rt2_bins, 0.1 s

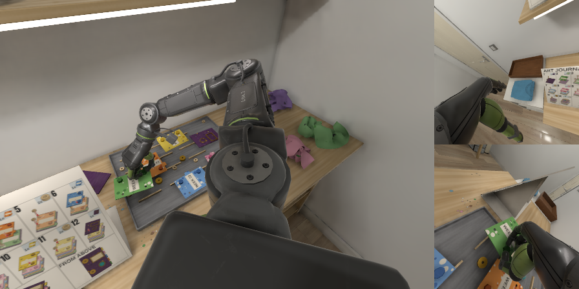R 393 -403 79, 4 -5 -100, 43 90 -3, 5, tips 18 32 107, 18 60 108, 6 45 63, -10 43 56, -22 41 51. L 498 221 524, 0 0 -100, -100 0 0, 96, tips 15 12 123, 21 -106 124, 4 -106 125, -13 -107 122, -28 -104 102. Base. Head -75 45. Camera 43 -80 621, 18 -69 -70, -97 -26 0

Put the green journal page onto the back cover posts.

0 147 126 130 130 128 115 255 128 128 128 128 128 128 128 128 128 128 128 128 128 128 128 128 128 128 128 128 128 0 128 128 128 128 128 128 128 128 128 128 128 128 128 128 128 128 128 128 128 128
